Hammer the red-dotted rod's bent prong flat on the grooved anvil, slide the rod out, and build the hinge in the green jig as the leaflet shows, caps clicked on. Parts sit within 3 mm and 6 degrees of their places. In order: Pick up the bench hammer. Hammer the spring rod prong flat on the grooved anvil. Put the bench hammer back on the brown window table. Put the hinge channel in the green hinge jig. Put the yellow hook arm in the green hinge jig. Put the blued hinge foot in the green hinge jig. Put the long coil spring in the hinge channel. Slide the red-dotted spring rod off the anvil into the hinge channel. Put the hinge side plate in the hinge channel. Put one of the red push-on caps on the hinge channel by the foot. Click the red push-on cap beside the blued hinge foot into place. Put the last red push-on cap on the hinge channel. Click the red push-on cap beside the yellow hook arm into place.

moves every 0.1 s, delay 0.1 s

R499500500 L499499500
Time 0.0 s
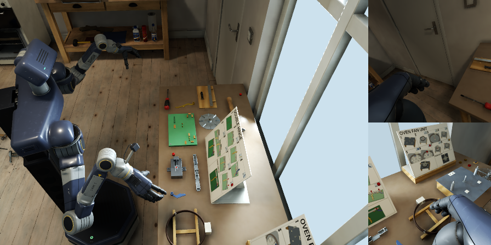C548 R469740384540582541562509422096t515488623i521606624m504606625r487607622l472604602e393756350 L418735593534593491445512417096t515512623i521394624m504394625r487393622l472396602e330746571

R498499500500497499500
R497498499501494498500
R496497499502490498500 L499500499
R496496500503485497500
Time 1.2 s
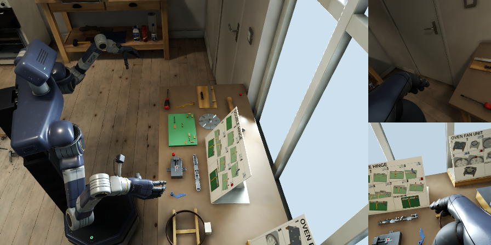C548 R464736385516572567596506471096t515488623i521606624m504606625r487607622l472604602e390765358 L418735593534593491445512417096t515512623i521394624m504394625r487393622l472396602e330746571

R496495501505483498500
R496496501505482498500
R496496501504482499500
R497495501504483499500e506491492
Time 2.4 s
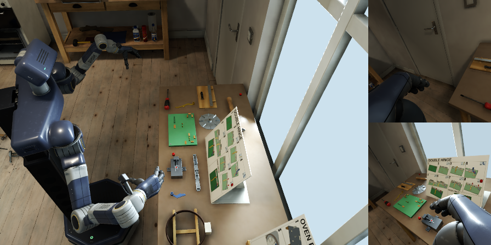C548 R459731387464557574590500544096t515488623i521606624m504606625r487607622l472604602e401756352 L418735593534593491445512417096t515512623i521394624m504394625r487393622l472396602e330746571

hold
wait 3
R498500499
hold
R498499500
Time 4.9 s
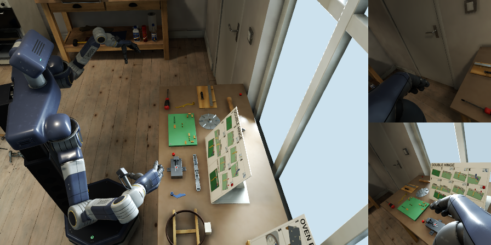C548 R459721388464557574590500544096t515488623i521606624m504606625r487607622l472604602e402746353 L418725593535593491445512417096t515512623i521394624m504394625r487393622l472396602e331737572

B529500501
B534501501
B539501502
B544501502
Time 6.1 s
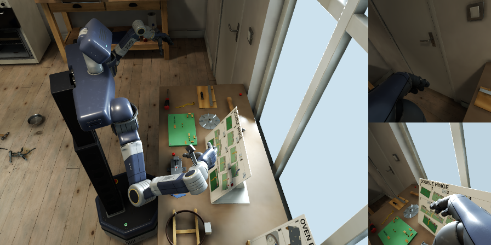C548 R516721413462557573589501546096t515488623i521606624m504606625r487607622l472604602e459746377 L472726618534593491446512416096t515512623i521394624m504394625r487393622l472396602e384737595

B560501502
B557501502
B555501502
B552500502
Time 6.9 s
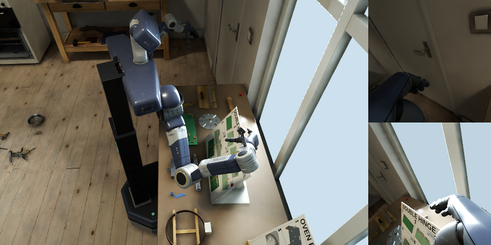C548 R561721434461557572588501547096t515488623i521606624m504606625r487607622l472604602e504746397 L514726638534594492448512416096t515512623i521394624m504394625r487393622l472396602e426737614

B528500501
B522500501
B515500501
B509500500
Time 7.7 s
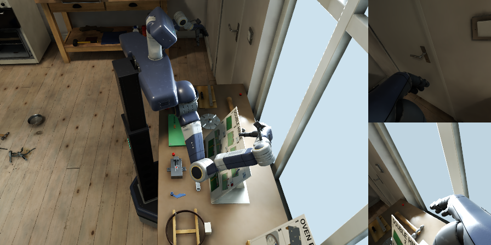C548 R575721441461557572588500548096t515488623i521606624m504606625r487607622l472604602e518746403 L527725644535593492448512415096t515512623i521394624m504394625r487393622l472396602e440737620

hold
hold
hold
hold
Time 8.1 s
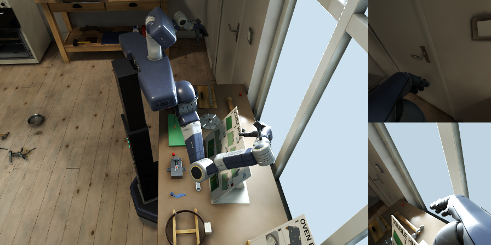C548 R575721441461557572588500548096t515488623i521606624m504606625r487607622l472604602e519746403 L527726644535594492448512415096t515512623i521394624m504394625r487393622l472396602e440737620

R497500503499496499500t500501501i500499501m500498500r500498500l500499501
R496500508498491498500t500510501i500490501m500490500r500490500l500493504e504494497
R496501512498487497500t500511501i500487501m500488500r500488500l500492504e503489493
R495501514497485496500t500515501i500487500m500488500r500488500l501492504e504486491
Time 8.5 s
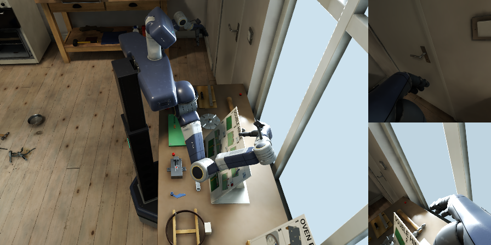C548 R574721442457559568585500553096t515491624i521602625m504603625r488603622l472602603e520745403 L527725644535593492448512415096t515512623i521394624m504394625r487393622l472396602e440737620

R493501515497483496500t500513500i500488500m500488500r500488500l501491504e505484490
R492502516497482496500t500513500i500488500m500488500r500488500l500492503e506481490
R493502516497483495500t500512500i500487500m500488500r500488500l500490502e506478490
R493501516497483495500t500512500i500488500m500488500r500488500l500487501e508476491
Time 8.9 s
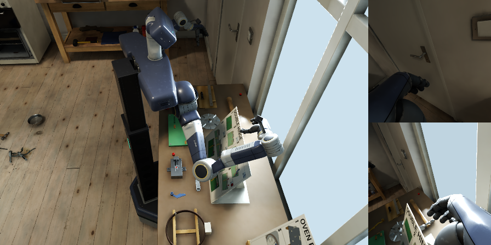C548 R571723448445564553568498573063t515508624i521585625m504587625r488587622l472591609e522738398 L527726644535593492448512415096t515512623i521394624m504394625r487393622l472396602e440737620

R492501516496483496500t500510500i500495500m500489500r500489500l500489500e510475492
R492502517496483496500t500502500i500495500m500495500r500495500l500491499e511474493
R492502517497482496500t500502500m500496500r500497500l500497500e512473494
R492501516497482496500i500498500m500499500l500498500e513472496
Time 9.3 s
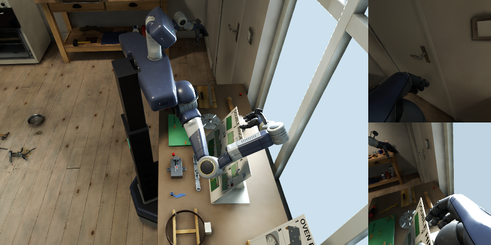C548 R568724455438571533546499589039t515520624i521574625m504574625r488574622l472576609e526727395 L527726644535593492448512415096t515512623i521394624m504394625r487393622l472396602e440737620

R493501516498483495500t501514498i500493499m500496499e515476500
R492502516498483495500t500503500i500498500m500499500r500499500e517487505
R491502516498483495500t500499500i500501500e520489508
R492502516499483495500e517484506
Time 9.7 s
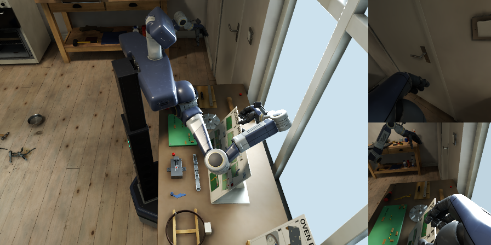C548 R565725462437577511517500599029t516526624i521569625m504571625r488573622l472575609e535716396 L527726644535593492448512415096t515512623i521394624m504394625r487393622l472396602e440737620

R492502516499482495500e518486508
R491501516500482495500e519494511
R491501516501483495500e519492512
R491502515501483495500e516486510
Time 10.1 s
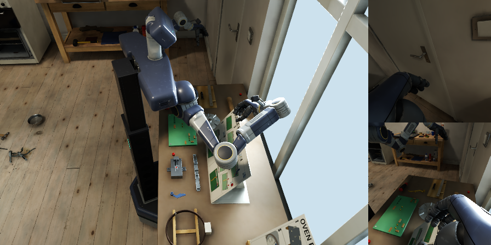C548 R561726469442582494490501599035t515522624i521572625m504571625r488572622l472575609e542711400 L527726644535593492448512415096t515512623i521394624m504394625r487393622l472396602e440737620

R490502515500483494500e517487512
R490502516501482494500e518493514
R490502516501482495500e519492516
R490502517501483495500e517484515
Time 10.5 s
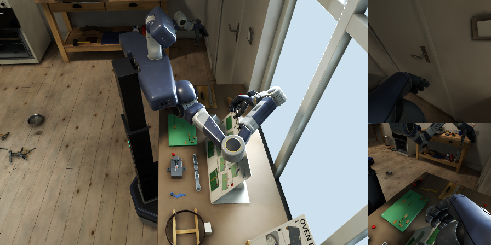C548 R558727475452586481467502594035t515522624i521572625m504571625r488572622l472575609e548707404 L527726644535593492448512415096t515512623i521394624m504394625r487393622l472396602e440737620

R489502519502483495500e517486517
R487503521502483495500e519493521
R486504523503483495500e520499525
R485504525503482496500e520500526
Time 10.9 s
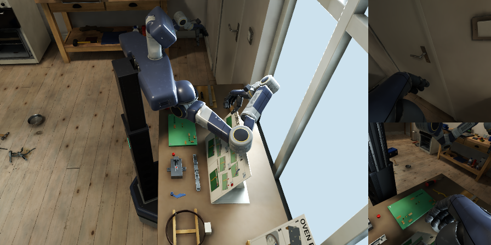C548 R554729483465589472443503582035t515522624i521572625m504571625r488572622l472575609e556702412 L527726644535593492448512415096t515512623i521394624m504394625r487393622l472396602e440737620

R485504525504482496500
R486504524504483496500
R490506523504483496500
R494509520504483497500e514501529
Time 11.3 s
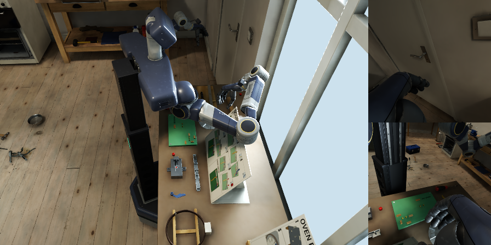C548 R549731494479593469423504563035t515522624i521572625m504571625r488572622l472575609e564702424 L527726645535593492448512415096t515512623i521394624m504394625r487393622l472396602e440737620

R500513516505483498500e510493523
R505516513505482497500e508492519
R511520511505482497500e507490520
R515523510505483498500e506495519
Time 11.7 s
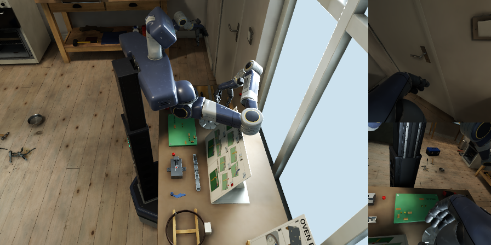C548 R549737502491595471409504541035t515522624i521572625m504571625r488572622l472575609e568701435 L527726645535593492448512415096t515512623i521394624m504394625r487393622l472396602e440737620

R520529512505483498500e506499521
R524534515505484498500e507503527
R526537517505486499500e506508528
R527540517504488499500
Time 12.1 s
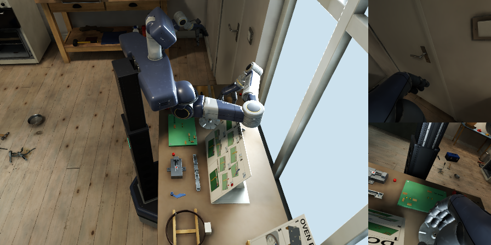C548 R558749509500597477401504516035t515522624i521572625m504571625r488572622l472575609e571700445 L527725645535593492448512415096t515512623i521394624m504394625r487393622l472396602e440736620

R528540517503490499500
R528539517503492499500
R526539516503492499500e499515532
R523537514503493498500e498514532
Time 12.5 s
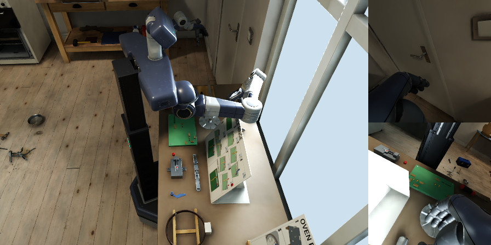C548 R571767517503598482400504501035t515522624i521572625m504571625r488572622l472575609e572708459 L527726645535593492448512415096t515512623i521394624m504394625r487393622l472396602e440737620

R516532509502495498500e497513524
R507526504
R502514500
hold
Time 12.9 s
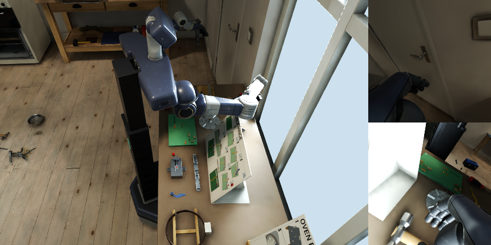C548 R578782522506599484400505493035t515522624i521572625m504571625r488572622l472575609e571714469 L527726645535593492448512415096t515512623i521394624m504394625r487393622l472396602e440737620

hold
hold
hold
hold
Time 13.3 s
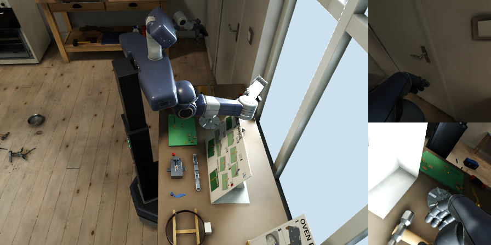C548 R578783522506599484400505493035t515522624i521572625m504571625r488572622l472575609e571714469 L527726645535593492448512415096t515512623i521394624m504394625r487393622l472396602e440737620

hold
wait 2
Re500496502
Re501487504
Re502481508
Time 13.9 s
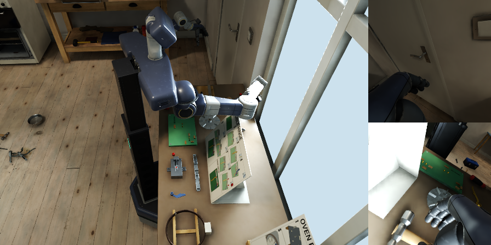C548 R578783522506599485400505493035t515522624i521572625m504571625r488572622l472575609e571714469 L527726645535593492448512415096t515512623i521394624m504394625r487393622l472396602e440737620

R500499499e501483507
Re500482507
Re500486508
hold
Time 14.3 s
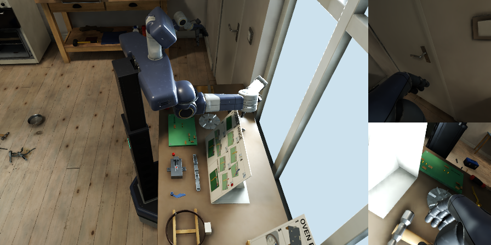C548 R578783522506599484400506493035t515522624i521572625m504571625r488572622l472575609e571704472 L527726645535593492448512415096t515512623i521394624m504394625r487393622l472396602e440737620

hold
R500512497
R500525496e498514506
R500530497e497518509
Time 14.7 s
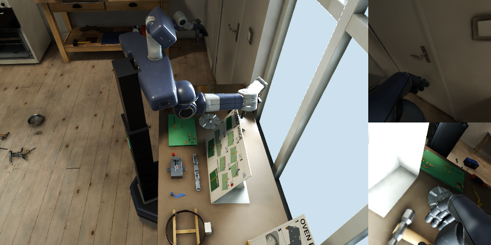C548 R579788522506599485400505494035t515522624i521572625m504571625r488572622l472575609e571707473 L527726645535593492448512415096t515512623i521394624m504394625r487393622l472396602e440737620

R501529498e496519509
R500526498e496518508
R499520498e497514508
R499511498
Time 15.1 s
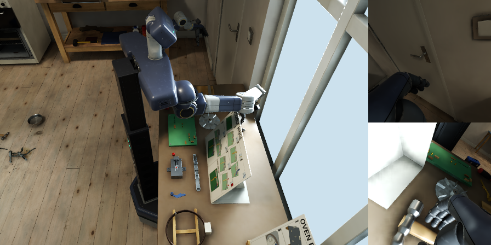C548 R579800521506599484400505494035t515522624i521572625m504571625r488572622l472575609e569714476 L527726645535593492448512415096t515512623i521394624m504394625r487393622l472396602e440737620

hold
hold
hold
Rt500504500i500495500m500495500r500495500l500496500
hold
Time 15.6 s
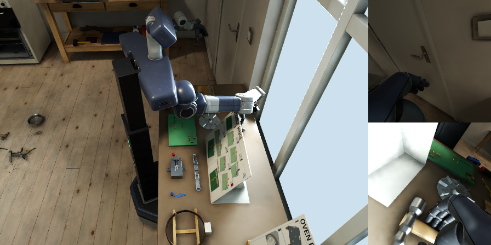C548 R579801521506599485400505493034t515522624i521571625m504571625r488571622l472574609e569714477 L527726645535593492448512415096t515512623i521394624m504394625r487393622l472396602e440737620

Rt500504500m500495500r500495500l500495500
Rt500504500i500495500m500495500r500495500l500495500
Rt500504500m500495500r500495500l500495500
Rt500504500i500495500m500499500r500495500l500494500
